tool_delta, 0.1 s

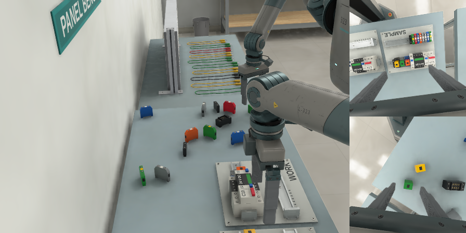R 296 769 1560, 0 100 0, -89 0 -45, 76. L 162 587 694, 0 100 0, 0 0 -100, 128. Base. Camera 834, -3 47 88, 100 6 0

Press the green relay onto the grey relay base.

R500501503 L500500500500500500500 B500500500
